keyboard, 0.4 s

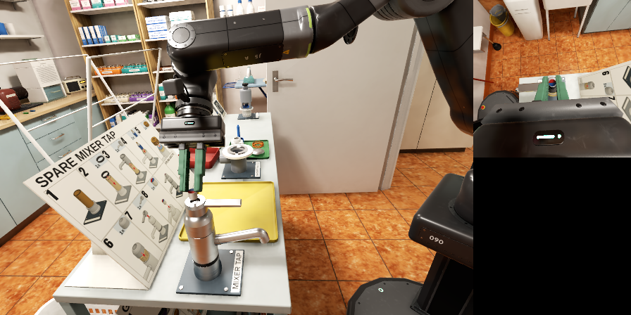R -98 225 357, -6 78 -62, -100 0 10, 14. Camera 1308, -3 45 89, 100 8 0

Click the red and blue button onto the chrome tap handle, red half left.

> d1 f1 x14
